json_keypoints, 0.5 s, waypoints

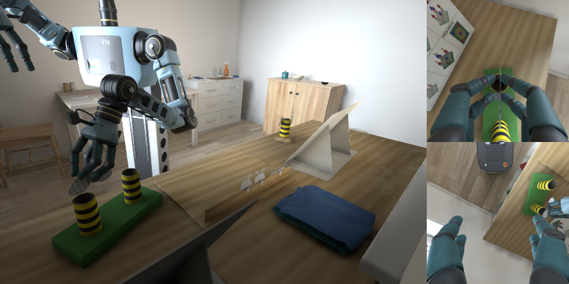R 474 29 425, 0 0 -100, 0 100 0, 112, tips 19 -66 131, 19 66 131, -19 66 131, -19 -66 131. L 524 292 196, 55 -10 -83, -18 -98 0, 7, tips 19 12 131, 19 -12 131, -19 -12 131, -19 12 131. Base. Camera 862 721 478, -87 -30 -39, -33 94 3
{"right": {"points": [474.4, 29.4, 545.3, 474.2, -36.7, 425.5, 474.2, 95.0, 425.2], "thumb": [18.6, -65.9, 131.2], "index": [18.6, 65.7, 131.2], "middle": [-18.6, 65.7, 131.2], "ring": [-18.6, -65.7, 131.2]}, "left": {"points": [457.1, 303.9, 295.3, 521.2, 278.4, 196.2, 526.1, 305.1, 196.2], "thumb": [18.6, 11.6, 130.6], "index": [18.6, -11.8, 130.7], "middle": [-18.6, -12.4, 131.2], "ring": [-18.6, 12.4, 131.0]}, "base": [0.0, 0.0, 0.000]}

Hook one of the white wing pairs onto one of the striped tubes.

{"right": {"points": [474.1, 29.3, 545.5, 473.8, -36.7, 425.6, 473.8, 95.0, 425.4]}, "left": {"points": [477.8, 270.2, 266.1, 543.0, 245.5, 167.5, 547.3, 272.8, 167.4], "thumb": [18.6, 11.7, 130.7], "index": [18.6, -12.1, 130.8], "middle": [-18.6, -10.3, 130.5], "ring": [-18.6, 10.7, 130.5]}, "base": [-0.2, -0.2, 0.000]}
